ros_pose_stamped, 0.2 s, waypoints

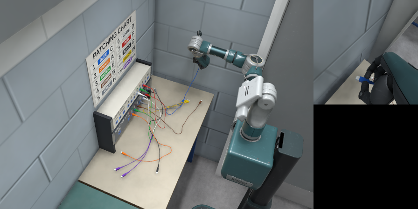R 417 -617 262, 40 -27 -88, -90 -29 -32, 0, tips 18 36 106, 18 57 108, 6 45 63, -10 43 56, -22 42 51. Base. Camera 146 774 1345, 25 -65 -72, -92 -39 4
pose: {position: {x: 0.4170, y: -0.6169, z: 0.2624}, orientation: {x: -0.764, y: 0.596, z: -0.248, w: 0.014}}
gripper: {position: 0.0001}
thumb: {thumb_x: 0.0179, thumb_y: 0.0359, thumb_z: 0.1058}
index: {index_x: 0.0184, index_y: 0.0569, index_z: 0.1080}
middle: {middle_x: 0.0064, middle_y: 0.0451, middle_z: 0.0626}
ring: {ring_x: -0.0104, ring_y: 0.0431, ring_z: 0.0556}
little: {little_x: -0.0220, little_y: 0.0418, little_z: 0.0509}
base: {forward: 0.0000, left: 0.0000, turn_left: 0.000}

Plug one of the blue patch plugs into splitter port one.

pose: {position: {x: 0.4170, y: -0.6169, z: 0.2774}, orientation: {x: -0.762, y: 0.599, z: -0.246, w: 0.012}}
gripper: {position: 0.0000}
thumb: {thumb_x: 0.0183, thumb_y: 0.0410, thumb_z: 0.1037}
index: {index_x: 0.0194, index_y: 0.0504, index_z: 0.1042}
middle: {middle_x: 0.0064, middle_y: 0.0449, middle_z: 0.0627}
ring: {ring_x: -0.0107, ring_y: 0.0428, ring_z: 0.0557}
little: {little_x: -0.0214, little_y: 0.0415, little_z: 0.0511}
